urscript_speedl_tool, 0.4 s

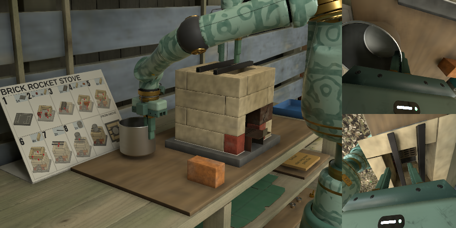R 189 199 1367, 0 100 0, -79 0 62, 46. L -69 435 1288, 0 100 0, 78 0 -63, 3. Base. Camera 528, 0 27 96, 100 0 0

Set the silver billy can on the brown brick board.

speedl(in_tool([-0.086, -0.002, 0.054, 0.00, 0.00, 0.00]), a=5) # right
rq_move(147) # right
speedl(in_tool([0.000, -0.002, 0.038, 0.00, 0.00, 0.00]), a=5) # left
rq_move(255) # left
set_base([0.000, 0.000, 0.000])
